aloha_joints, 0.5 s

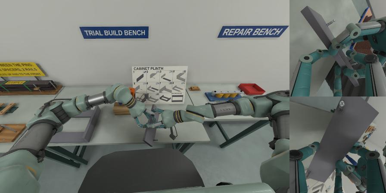R joints 83 54 -114 133 -148 26 -154, 395 -67 120, 26 74 -62, 21 58 78, 75, tips 0 -59 146, 33 22 146, -32 21 146. L joints 68 26 -79 106 -108 76 -57, 401 -53 121, -22 -59 -78, -25 -74 62, 50, tips 0 33 146, 29 -17 146, -29 -16 146. Torso joints 444. Base. Camera 108 -7 622, 70 -5 -71, -7 -100 0
[1.180, 0.455, -1.371, 1.859, -1.891, 1.326, -0.993, 0.35, 0.000, 0.033, 0.146, 0.029, -0.017, 0.146, -0.029, -0.016, 0.146, 1.452, 0.943, -1.996, 2.317, -2.577, 0.458, -2.684, 0.53, 0.000, -0.059, 0.146, 0.033, 0.022, 0.146, -0.032, 0.021, 0.146, 0.444, 0.000, 0.000, 0.000]

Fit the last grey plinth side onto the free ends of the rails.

[1.166, 0.441, -1.380, 1.854, -1.910, 1.311, -0.981, 0.29, 0.000, 0.025, 0.146, 0.022, -0.013, 0.146, -0.022, -0.012, 0.146, 1.454, 0.943, -1.996, 2.318, -2.576, 0.459, -2.684, 0.42, 0.000, -0.041, 0.145, 0.030, 0.010, 0.144, -0.030, 0.009, 0.144, 0.444, 0.000, 0.000, 0.000]
